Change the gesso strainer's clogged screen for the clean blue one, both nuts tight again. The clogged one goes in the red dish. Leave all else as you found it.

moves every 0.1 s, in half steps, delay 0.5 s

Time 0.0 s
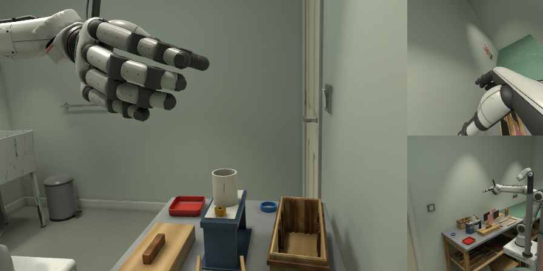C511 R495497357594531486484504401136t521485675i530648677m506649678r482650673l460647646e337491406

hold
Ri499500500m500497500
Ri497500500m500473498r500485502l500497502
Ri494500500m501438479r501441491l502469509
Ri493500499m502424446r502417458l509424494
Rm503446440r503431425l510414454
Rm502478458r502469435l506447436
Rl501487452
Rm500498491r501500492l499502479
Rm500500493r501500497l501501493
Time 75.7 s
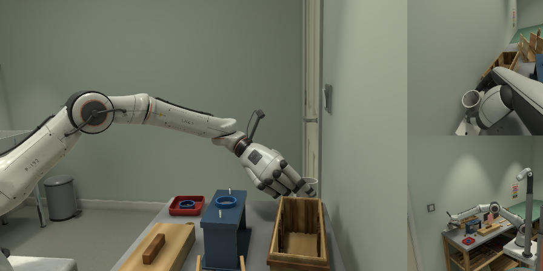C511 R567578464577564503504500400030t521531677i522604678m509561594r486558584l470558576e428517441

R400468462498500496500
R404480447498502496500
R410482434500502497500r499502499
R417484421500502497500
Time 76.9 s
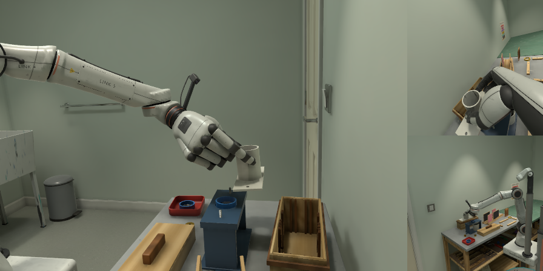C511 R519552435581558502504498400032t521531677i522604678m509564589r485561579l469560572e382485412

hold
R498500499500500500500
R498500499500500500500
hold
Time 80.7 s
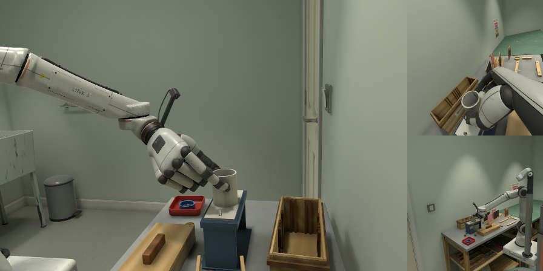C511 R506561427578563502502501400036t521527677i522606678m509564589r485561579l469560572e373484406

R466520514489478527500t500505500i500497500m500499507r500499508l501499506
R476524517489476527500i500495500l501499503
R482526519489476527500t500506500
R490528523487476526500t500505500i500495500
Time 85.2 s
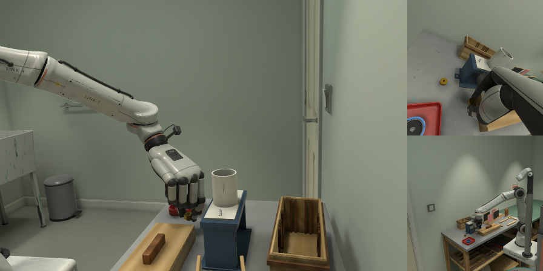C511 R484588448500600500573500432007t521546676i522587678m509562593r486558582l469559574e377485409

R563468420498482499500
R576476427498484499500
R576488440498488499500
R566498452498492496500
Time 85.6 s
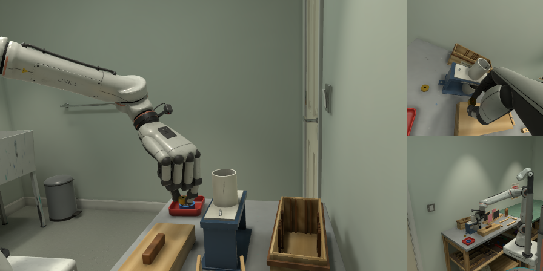C511 R483572432500600501579501438007t521546676i522587678m510563589r486560580l469559572e364484402

R541512474498496496500
R517520491
R504516498
hold
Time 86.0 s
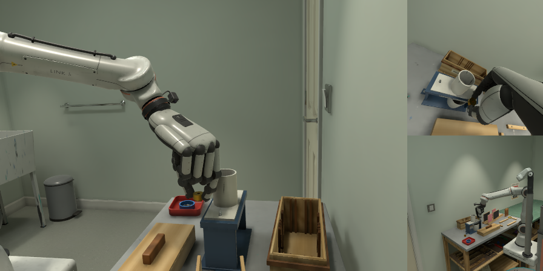C511 R497565415499600501586502449007t521546676i522587678m510563589r486560580l469559572e369484404

hold
hold
hold
hold
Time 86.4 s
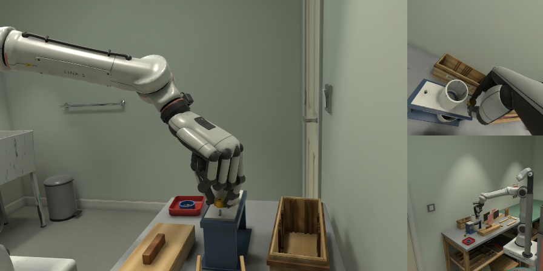C511 R505568410499600500588501452007t521546676i522587678m510563589r486560580l469559572e374484405

hold
R500500500
Rt503511497m500501500r500502499
hold
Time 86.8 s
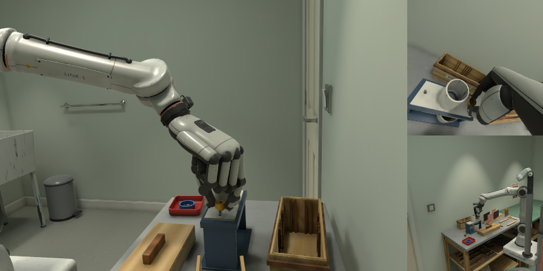C511 R505568410500600500588500452007t521546676i522587678m510563589r486560580l469559572e373484405

hold
R497498500
R496500499
R494502498
R497506498
R498508499
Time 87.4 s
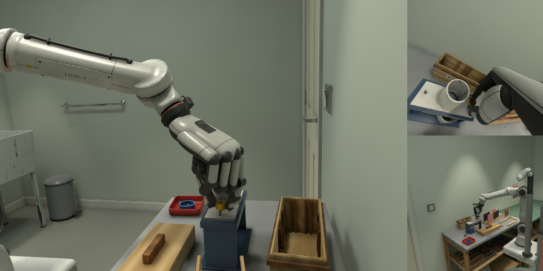C511 R505568410500600500588500452008t522546676i522588678m510564589r486561579l469559572e374484405

R498510499
R498508499
hold
hold
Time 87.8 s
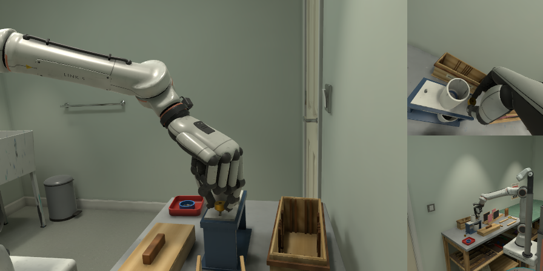C511 R505569410500600500588500452008t522546676i522588678m510564589r486561579l469559572e373484405

Rt501507498i501493498
R498500499500498500500t500502500i500498500
Rt500499500i500501500
R498498499t500499500i500501500
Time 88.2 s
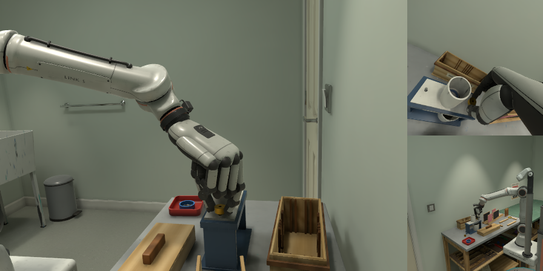C511 R504571410500600500588500452008t522546676i522587678m510564589r486561579l469559572e374484405

R498490499t500498500i500502500
R496478499501502498500t500501500i500499500
R480468497503508492500t500497500i500503500
R464466494504514488500t500490500i500509500m500501504r500499502l500499502
R456476498506518482500t500484500i500515500m500497509r500497509l501497508
R458492505508520481500t499483500i499516500m500499506r500498506l500498505
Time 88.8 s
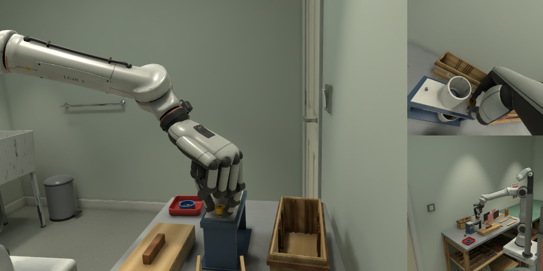C511 R504571410500600500588500452011t522544676i522589678m510564589r486561579l469559572e373484405

R459502511508520481500m499498511r500498509l502497505
R462506516508518483500m499500508r500498507l501498504
R469520516506512489500m499500507
R479532511502508494500l500500503
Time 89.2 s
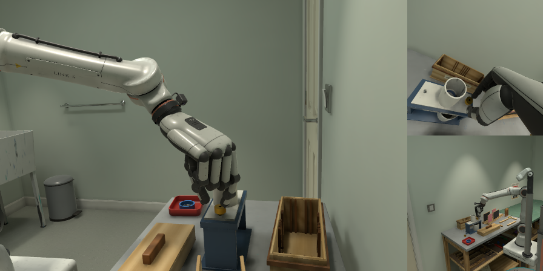C511 R500564410507600502584495446020t522538676i522596678m510564591r486561580l469559573e363485403

R488534506501504498500r500500501
R496526502m500500501r500500501l501501502
R498514499
R500504497
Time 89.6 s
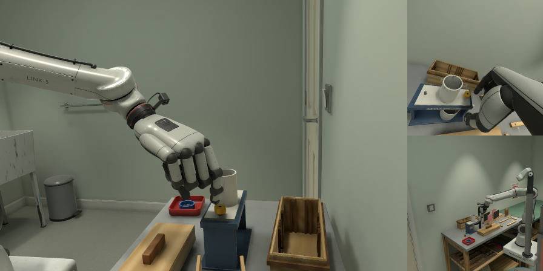C511 R492565413522597506574487434040t521524676i521609678m509562603r486557592l470555581e353486399

Rl500500501
hold
hold
R492498545501502498500t500497500i500503500
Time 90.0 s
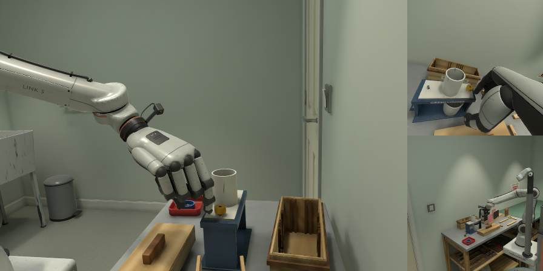C511 R490572414524597506572486432040t521524676i521609678m508562605r486557593l470555584e353486399

R494496582
R534500560
R576504507
R563504456
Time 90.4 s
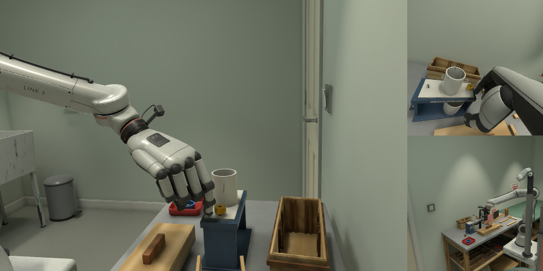C511 R490572414524597506572486432040t521524676i521609678m508562605r486557594l470555585e353486399

R517500430
R469496450
R435498489
R435494540i499493499
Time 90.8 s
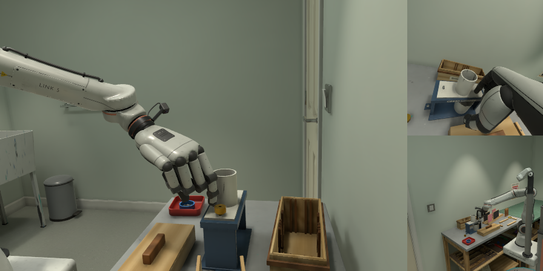C511 R498572424524597505572486432045t521521676i521612678m508562605r486557594l470555585e364484402

R463494573i501486500
R525498555i503488500
R573506504i501497500
R560506456i500502500
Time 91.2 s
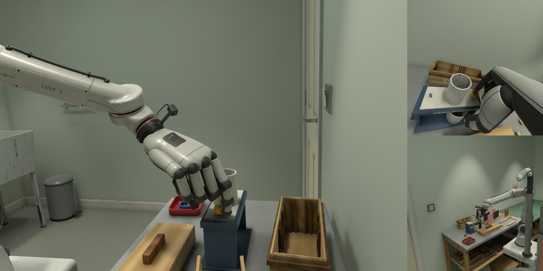C511 R495572415524597506572487432050t521521676i520623678m508562605r486557594l470555585e358485400

R519500431
R469496450
R434498486i498501500
R433496539498502499500i499494500
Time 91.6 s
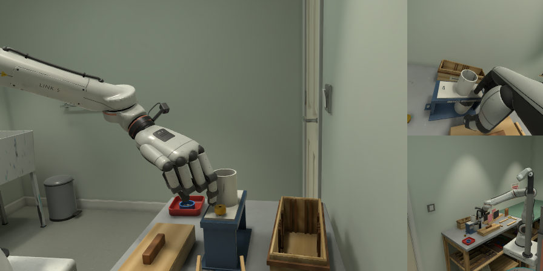C511 R497572424525597505571486431043t521521676i521609678m508562605r486557594l470555585e364484402

R460494573i501487500
R525498555i503487500
R575506506i501496500
R563506456i500501500
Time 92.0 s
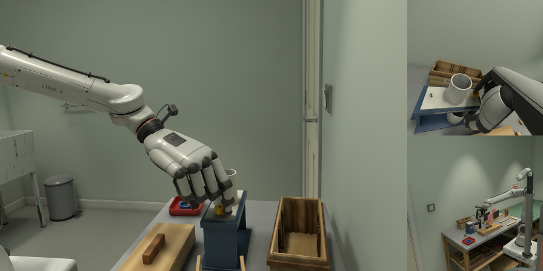C511 R495572415524597506572486432051t521521676i520623678m508562605r486557594l470555585e358485400

R516500431
R466494450
R433496488i498500500
R435494540i499493500
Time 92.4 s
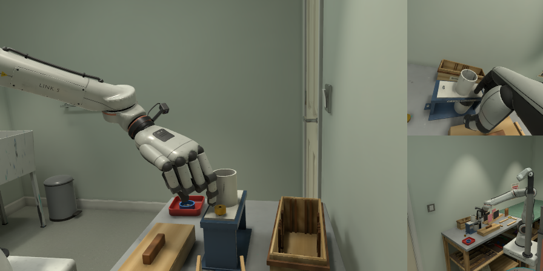C511 R498572424524597505571486431044t521521676i521609678m508562605r486557594l470555585e364484402

R462496574i501487500
R523500554i503489500
R573506504i501497500
R562504454i501501500
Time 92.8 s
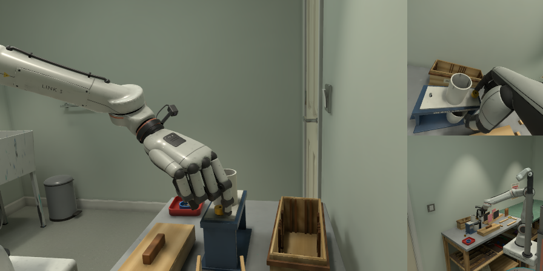C511 R495572415524597506572486432050t521521676i520623678m508562605r486557594l470555585e358485400

R516500431i500502500
R467496451i499503500
R434496486i497501500
R433494539
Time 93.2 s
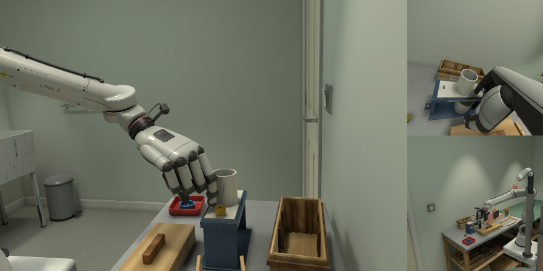C511 R498572424524597505571486431044t521521676i521609678m508562605r486557594l470555585e364484402

R460494573i501487500
R523498554i503487500
R573506507i501496500
R563506456i501501500
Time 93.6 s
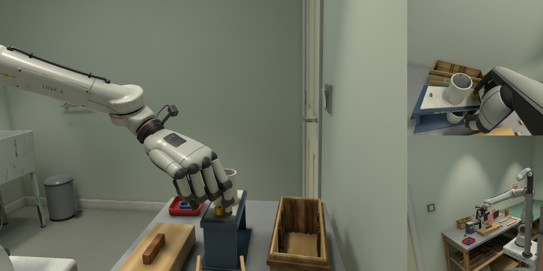C511 R495572415524597506572486432050t521521676i520623678m508562605r486557594l470555585e358485401

R517500430
R459494442
R425498469i498500500
R441498491
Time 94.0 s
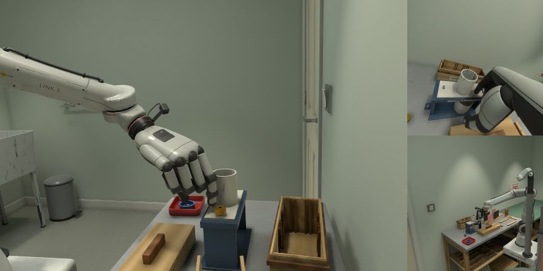C511 R497572424524597505571486431044t521521676i521609678m508562605r486557594l470555585e364484402

R474498500i499493499
Ri500499500
hold
hold
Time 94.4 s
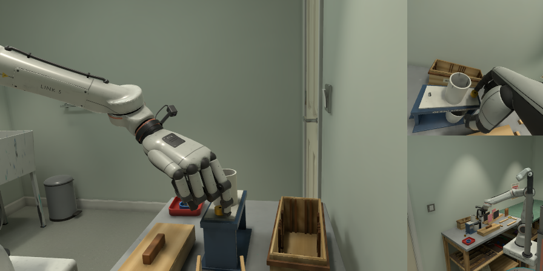C511 R493572414524597506572486432047t521521676i521617678m508562605r486557594l470555585e356485400

hold
R492498545
R494496582
R535500559
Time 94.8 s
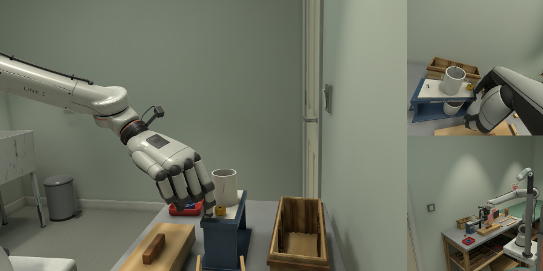C511 R490572414524597506572486432045t521521676i521612678m508562605r486557594l470555585e354486399

R576504507
R565504457
R518500432
R467496451
R434496486
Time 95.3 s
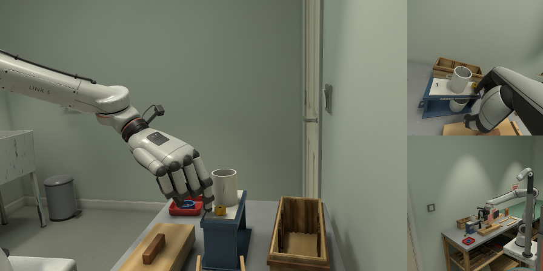C511 R490572424525597505571485432045t521521676i521612678m508562605r486557594l470555585e360485400

R436494539i499493499
R460494573i501486499
R525498555i503488499
R575506506i501497500
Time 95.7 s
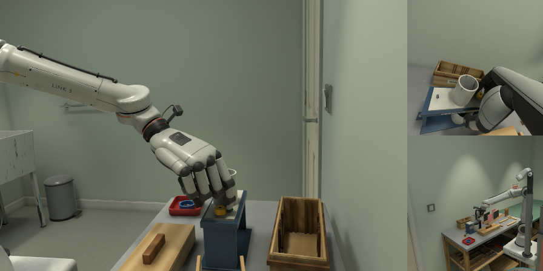C511 R500573416523597506572487432047t521521676i522615679m508562605r486557594l470555585e362485402

R564506454i500502501
R517500430
R466494450
R435498489i498500500
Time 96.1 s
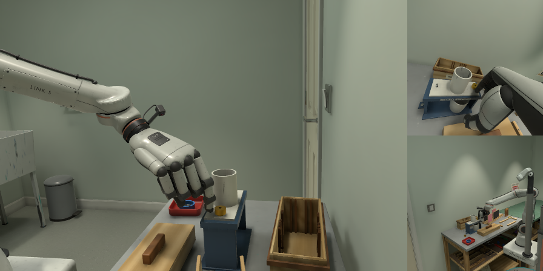C511 R490572424525597505571485431044t521521676i521611677m508562605r486557594l470555585e360485400

R435496540i499493499
R461494571i501487500
R526498554i503488500
R576506507i501497500
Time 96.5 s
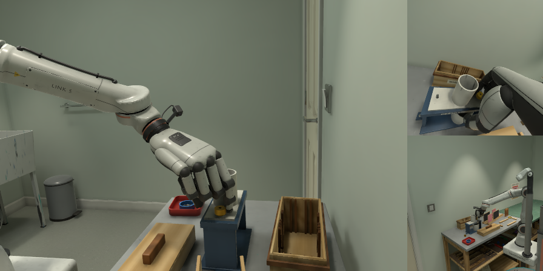C511 R500573416523597506572487432046t521521676i522615678m508562605r486557594l470555585e362485402

R565506457i500501500
R519498431i500503500
R462494445
R423496478
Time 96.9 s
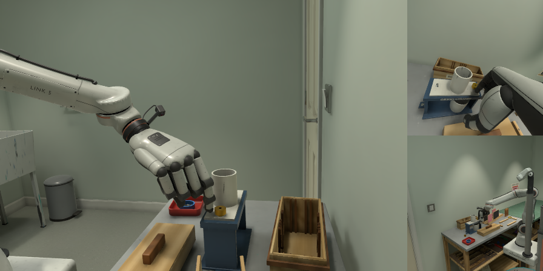C511 R490572424525597505571485431045t521521676i521611678m508562605r486557594l470555585e360485400

R430496537
R458494579i500491500
R484498562i500498500
R496498525
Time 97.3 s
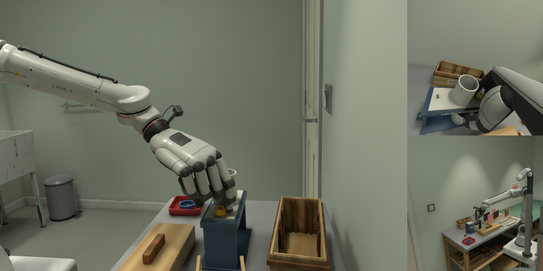C511 R500573416523597506572487432046t521521676i522614678m508562605r486557594l470555585e361485402

hold
R498500499i500501500
R507500498
R546502493
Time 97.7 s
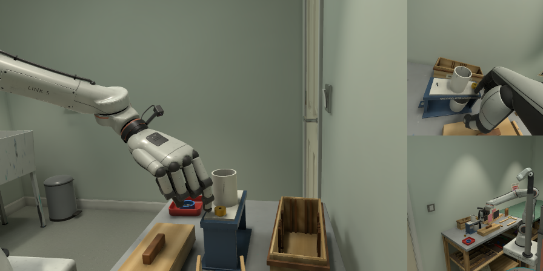C511 R488572425525597505571485432045t521521676i521612678m508562605r486557594l470555585e357485398

R582504483
R566504455
R521500432
R461494443
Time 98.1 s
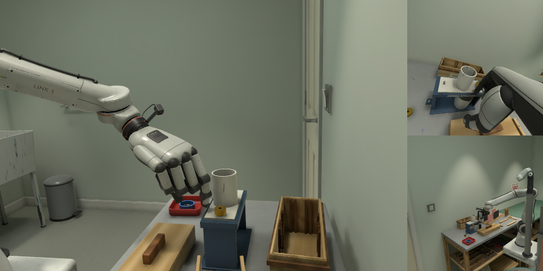C511 R488572426524597505572486432045t521521676i521612678m508562605r486557594l470555585e357485398

R422494469
R440484488498500499500i500493500
R479474494497496500500t501503500i501501500
R505470484496484505500t501515499i501488499m500500498r500500498l500500498
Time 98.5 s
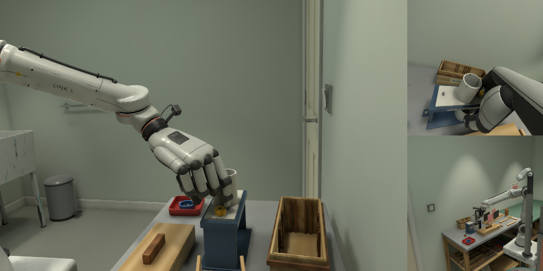C511 R501573420523597506572487432045t521521676i521612678m508562605r486557594l470555585e365484403

R513468474495474506500t500502500i500497500m501500500r499500500l501500500
R515470474495468506500t500502500i500495500
R517474478494466508500t500504500i500495500m500500501l501500500
R518482486492466507500t502525496i503476496m500500497r500501497l500501497
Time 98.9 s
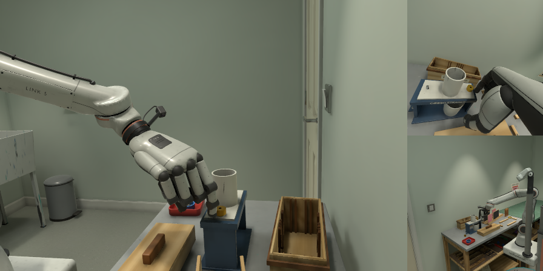C511 R491571413525597506572486433045t521521676i521612678m508562605r486557594l470555585e353486399

R519486495493464505500t500502500i500497500m499500500r501500500l500501500
R519492502493464505500t500501500i500498500m500500501r500500501l500500501
R518498504492464507500t500504500i500494500m500500497r500501497l500500498
R519504505494464508500t499498501i499501501m500500501r500500501l500499501
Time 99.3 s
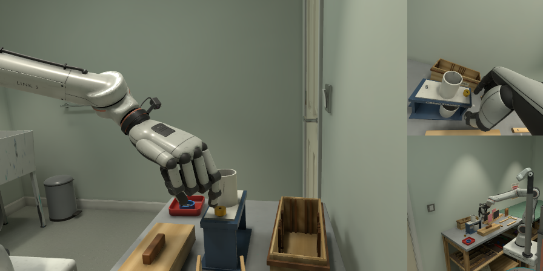C511 R493565409518598507585488449037t522527676i521608678m509562605r485557594l470555585e352486402

R521508506495464506500t500504500i500496500m500500501r500500501l501500500
R521510506495464506500t501518496i502483495m500500498r500500499l501500498
R522514505495464506500t500505500i500494499m499500500r500501500l501500500
R523518500495466506500t499493502i498506502m500500502r500500501l500500501
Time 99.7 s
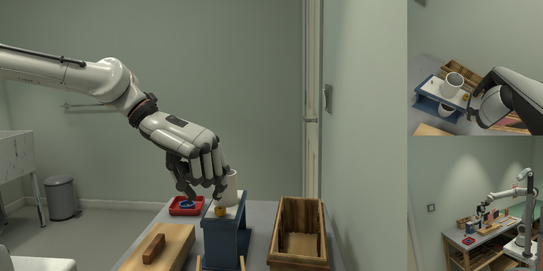C511 R497563409511599505596491474023t522536676i522598677m509562605r486557593l470556584e356485404

R518522499495472506500
R511526499498482503500l500500501
R503526500
R498514499500498500500
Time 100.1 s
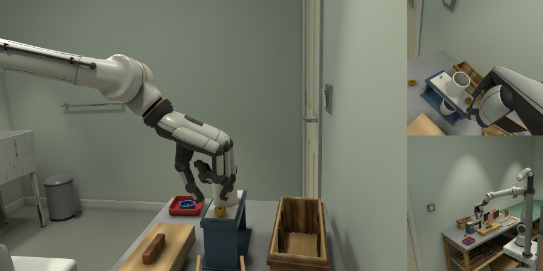C511 R502564410504600503600496502002t522549674i524584675m509562602r486557592l470556582e366484404

hold
hold
hold
R498500499
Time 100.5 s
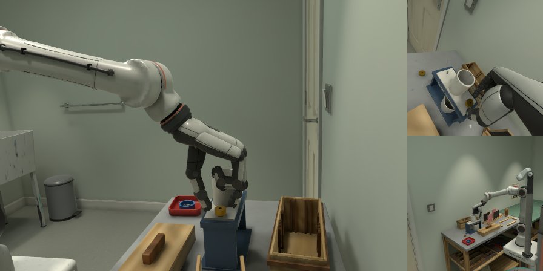C511 R505570410500600500598500520019t521538677i522595678m509562606r486557593l470556584e373484404

hold
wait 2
R499502502
R498504503t500505500i500496500
Rt500510500i500494500
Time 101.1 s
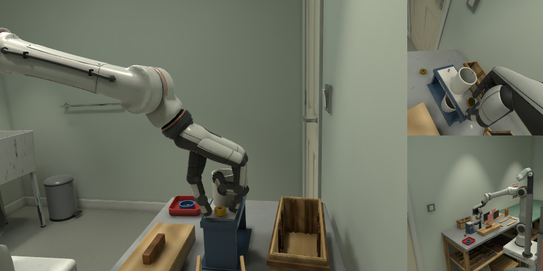C511 R505571410500600500598500520020t521537677i521595678m509562606r486557593l470555584e374484404

Rt500507500i500493500
Rt500506500i500493500
Rt501504499i501495499
Rt501513496i502487496m500500496r500500497l501500498
R498502499500502500500t502522492i504479492m500499495r500500496l501501496
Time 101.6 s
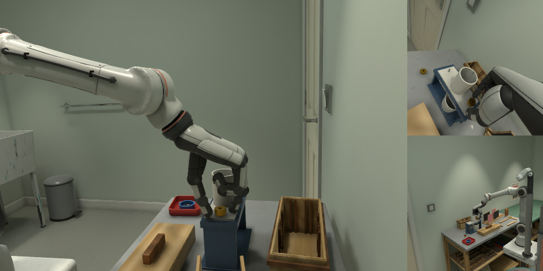C511 R505571410500600500598500520014t521542677i522592679m509562606r486557593l470555584e373484404

R498500499501508498500t502525491i504477491r500500496
R499500502500514500500t502525492i504476492m500500495r500500496l501501496
R499500502500518500500m500500495r500500496l501501497
R499498502500522500500r500501496l501501497
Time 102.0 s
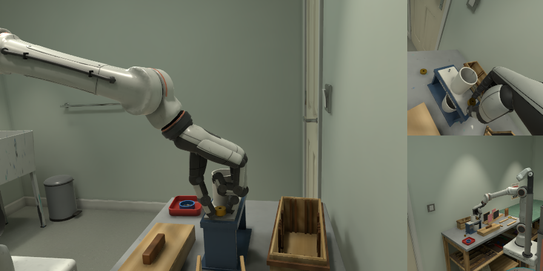C511 R505572410500600500598500520008t521545677i522587678m509562605r486557593l470555584e373484404

R497500500500528500500t505525492m500500496r500501496l500501497
R498500499500534500500i503477491m500500496r500501496l500500497
R498500499500538500500t507525492m500500496r499501496l500501497
R499500502499540502500m500500496r499501497l500501497
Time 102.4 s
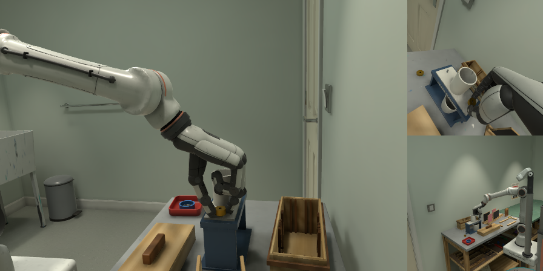C511 R505572410500600500599500510006t520546676i523585678m509562598r486557587l470557579e372484404

R499500502497540500500
R499500502497538500500i504478492m500501497r500502498l500501498
R499500502499538502500
R500500500500540500500t509525492m500502499r500502499
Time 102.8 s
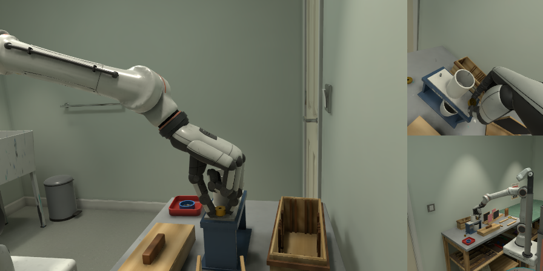C511 R505572410500600501599500486006t518546676i522585678m509562593r486558582l470558575e371484404

R499500502500540500500
R499500502499538502500
R500500500499524502500
hold
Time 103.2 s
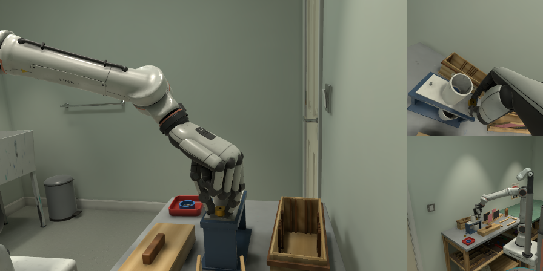C511 R505572410500600500591500458006t517547676i523585678m510563589r486560580l469559572e373484405

Rt511525492
hold
Rt509519494i502483494
Rt503506498i501494498
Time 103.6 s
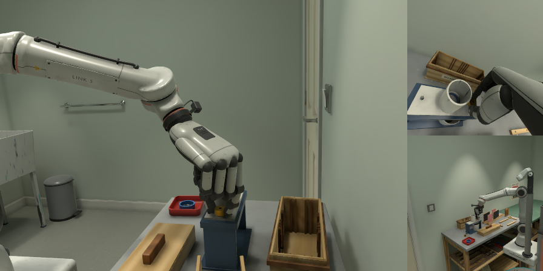C511 R505572410501600500577499436006t517547676i523585678m510564589r486561580l469560572e377485406

Rt500499500i500501500
Rt500499500i500501500
Rt500499500i500502500
Rt501498500i500502500
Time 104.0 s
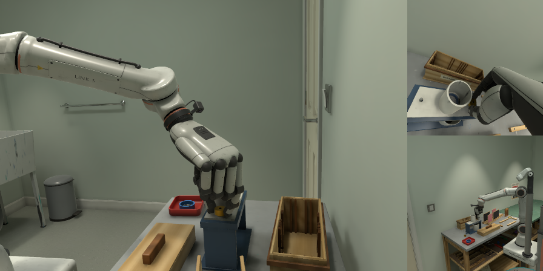C511 R505572410501600500577499436009t517545676i523587678m510564589r486561580l469560572e378485406

Rt501494500i499506500m500499502r500499502l500499502
Rt503492500i498508500m500501505r500496505
Rt504492501i498509500m499498509r500498508l501497507
R498498499t504494501i498507500m499499505r500499506l501498504
R498486499t504496501m499498509r500500504l501498507
R498470499t503496500i500501500m500500508r500500503l501499506
R498446503t500501500i500498500m500500507r500500503
R497428508499500502500r500500503
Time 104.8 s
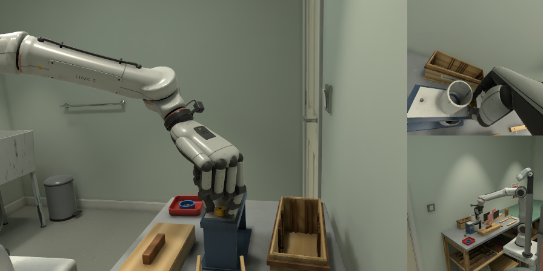C511 R505572411500600500577500436019t519539676i522594678m510564593r486558583l469558574e378485406

R496418525496498502500t498503500r500500503l500500501
R495420545493496505500l500500501
R495440570491494508500i500499500r500500502
R498460590486492512500
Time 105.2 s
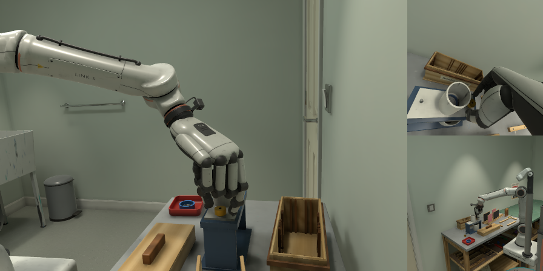C511 R505568411500600500577500436026t523533677i521600678m509561603r486558590l470556583e377485406

R504484605480490515500
R512502611478488515500
R516530605479488517500
R517552595480488515500
